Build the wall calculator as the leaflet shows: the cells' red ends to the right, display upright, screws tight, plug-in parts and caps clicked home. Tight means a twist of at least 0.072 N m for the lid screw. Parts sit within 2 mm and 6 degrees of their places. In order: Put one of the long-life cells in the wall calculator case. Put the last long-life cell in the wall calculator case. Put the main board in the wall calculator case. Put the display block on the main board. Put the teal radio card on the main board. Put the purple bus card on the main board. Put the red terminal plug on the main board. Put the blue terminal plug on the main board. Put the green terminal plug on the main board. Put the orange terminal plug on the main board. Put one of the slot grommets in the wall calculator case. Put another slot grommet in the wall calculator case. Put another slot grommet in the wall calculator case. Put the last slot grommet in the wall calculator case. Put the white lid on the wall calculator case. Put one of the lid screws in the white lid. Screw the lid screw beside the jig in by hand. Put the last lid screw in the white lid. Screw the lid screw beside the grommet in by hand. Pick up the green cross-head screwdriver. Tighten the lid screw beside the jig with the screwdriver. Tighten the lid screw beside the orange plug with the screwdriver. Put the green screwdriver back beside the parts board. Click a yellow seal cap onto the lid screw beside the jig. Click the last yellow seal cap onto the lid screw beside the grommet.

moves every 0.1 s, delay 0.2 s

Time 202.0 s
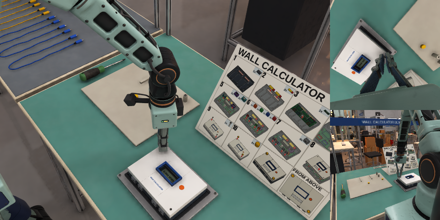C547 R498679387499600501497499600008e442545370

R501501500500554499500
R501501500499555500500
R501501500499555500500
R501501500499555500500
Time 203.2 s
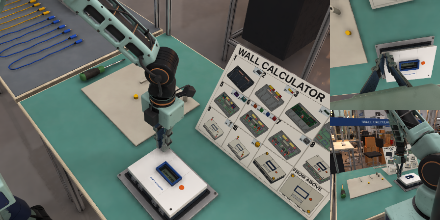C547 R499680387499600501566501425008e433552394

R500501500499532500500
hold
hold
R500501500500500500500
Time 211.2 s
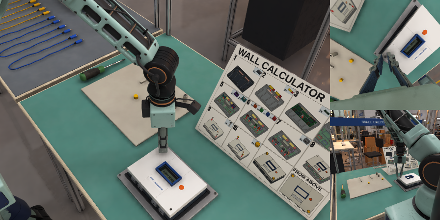C547 R498680387500600500508501400017e430556400

R501501500500445500500
R500501501500445500500
R500501501500445500500
R500501501500445500500
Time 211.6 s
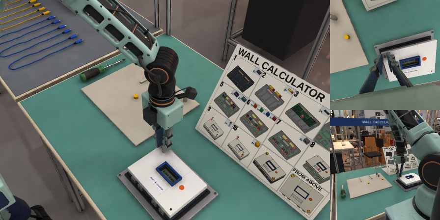C547 R498679387499600500572501431017e433552393

R500501499500445500500
R501501499501445500500
R500501499501445500500
R501501499500446500500
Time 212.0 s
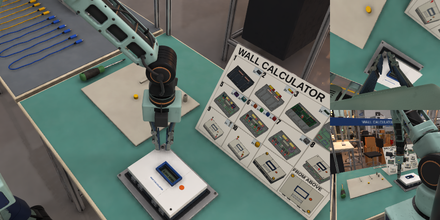C547 R498679387500600500600500506017e436548386

R500501499500446500500
R501501499500446500500
R501500499500445500500
R501500500500445500500
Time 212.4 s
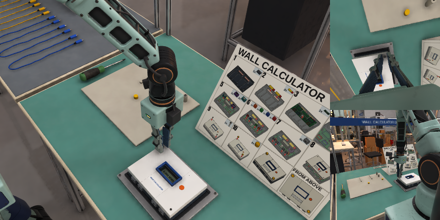C547 R498679387499600500564500577017e439546378

R500501501500446500500
R499500500501445500500
R499500500500446501500
R500501500500447500500
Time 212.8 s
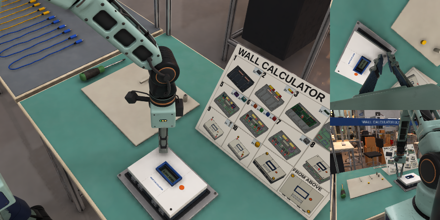C547 R499679387500600500486500599017e442544370

R500501500500446500500
R500500500500445500500
R501500500500445500500
R500501500501446500500
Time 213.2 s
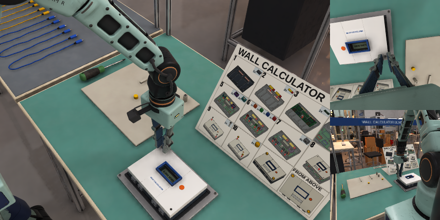C547 R499679387500600500419500558017e445544362

R500501500501446500500
R500501499500445500500
R500501499500445500500
R500501500500445500500
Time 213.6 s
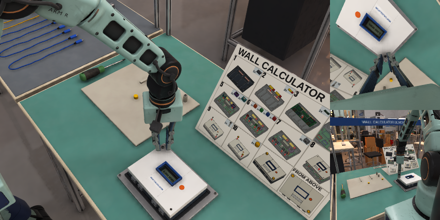C547 R499679387500600501402500480017e448545354

R501500500500450500500
R500500500500469500500
R500500500500488500500
hold
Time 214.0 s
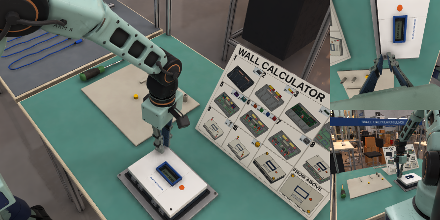C547 R499679387500600500446500416017e451547347

R500500500501501500483
hold
R500500500500500500500
hold
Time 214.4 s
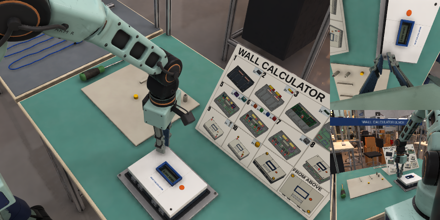C547 R499679387500600501455500411016e451547346

hold
hold
hold
hold
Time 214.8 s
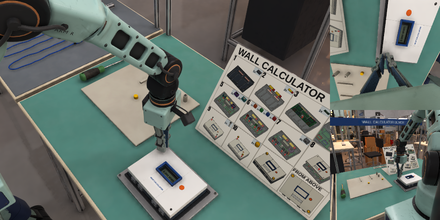C547 R499679387500600501455500411008e451547346

R500500500500503500500
R500500500500509500500
R500500500500527500500
R500500501500545500500
R500501501500553500500
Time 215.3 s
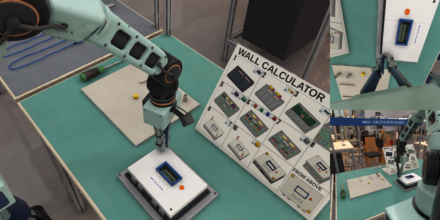C547 R499679387500600501450500413008e451547346

R500501501500554500500
R500501500500554500500
R500501501499555500500
R501501501499554501500
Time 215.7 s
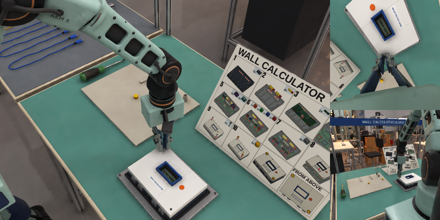C547 R499679387500600501405500469008e448545353

R501501501500554501500
R501501500500554500500
R501501500500554499500
R501501500500555500500
